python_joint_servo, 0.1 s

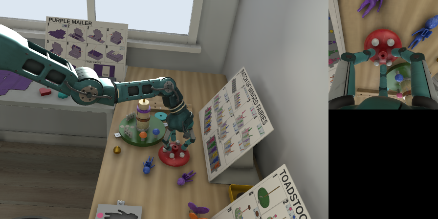R joints -8 45 43 -30 -60 -128, 658 34 60, 0 0 -100, -82 58 0, 46, tips 0 -31 152, 27 16 152, -27 16 152. Torso joints 680. Base. Camera 313 -700 785, 29 76 -58, 95 -29 10
arm.servo_j([-0.142, 0.784, 0.745, -0.531, -1.051, -2.230])
arm.gripper.move(0.046)
arm.move_thumb(0.000, -0.031, 0.152)
arm.move_index(0.027, 0.016, 0.152)
arm.move_middle(-0.027, 0.016, 0.152)
torso.move(0.680)
base.move(0.000, 0.000, 0.000)

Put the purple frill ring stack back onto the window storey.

arm.servo_j([-0.143, 0.801, 0.657, -0.558, -0.988, -2.177])
arm.gripper.move(0.038)
arm.move_thumb(0.000, -0.027, 0.151)
arm.move_index(0.025, 0.015, 0.151)
arm.move_middle(-0.024, 0.014, 0.151)
